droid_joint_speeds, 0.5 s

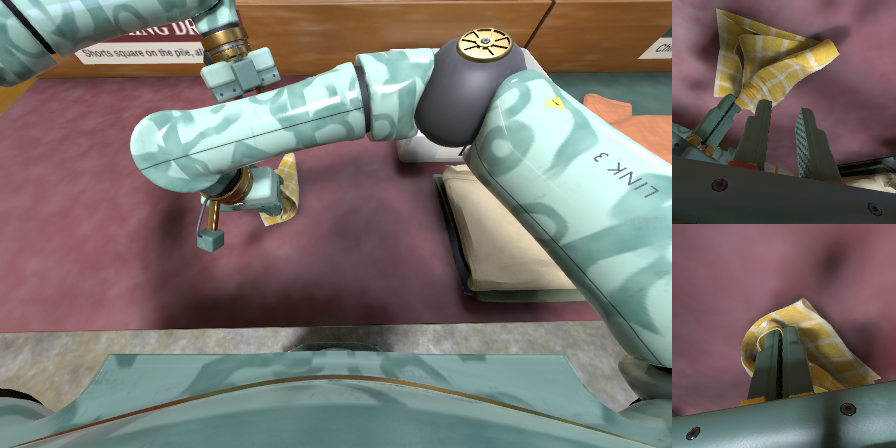R joints 108 -18 -99 84 121 -117 139, 428 123 31, 23 -20 -95, 1 98 -20, 2. L joints 113 28 -100 72 163 -113 -65, 553 132 105, -38 -27 -88, 58 -82 0, 22. Torso joints 192. Base. Head 0 62. Camera 199 0 404, 47 0 -88, 0 -100 0

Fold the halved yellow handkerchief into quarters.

[0.18, 0.20, 0.12, 0.28, 0.17, -0.06, 0.09, 0.98, 0.00, 0.00, 0.00, 0.00, 0.00, 0.00, 0.00, 0.80, 0.001, 0.000, 0.000, 0.000, 0.00, 0.00]
